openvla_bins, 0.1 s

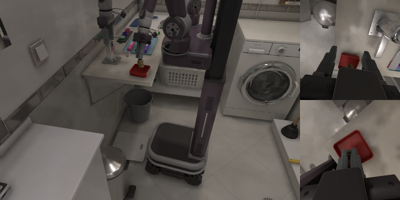R -60 -245 1169, -18 95 25, -78 -29 56, 9. L -221 -324 1119, -1 79 61, 22 -59 78, 58. Base. Camera 1491, 1 -79 -62

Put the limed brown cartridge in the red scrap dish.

127 134 132 128 128 128 0 128 128 128 128 128 128 156 128 128 128
